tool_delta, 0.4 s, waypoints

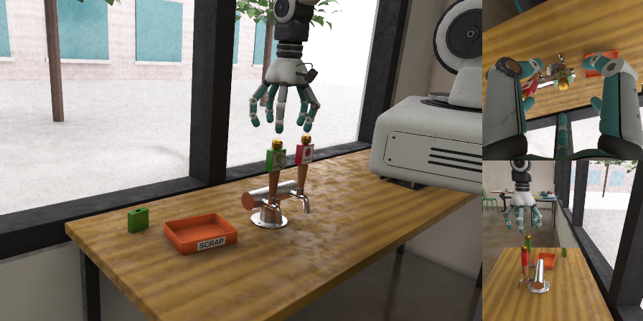R 110 165 902, 1 100 0, -86 1 51, 107, tips 0 -60 147, 60 -19 146, 37 50 146, -37 51 146, -60 -19 146. Base. Camera 464, 2 28 96, 100 -7 0

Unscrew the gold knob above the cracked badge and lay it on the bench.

R495508512500500598470t500511500i482506500m489485500r511484500l518506500 B500500500
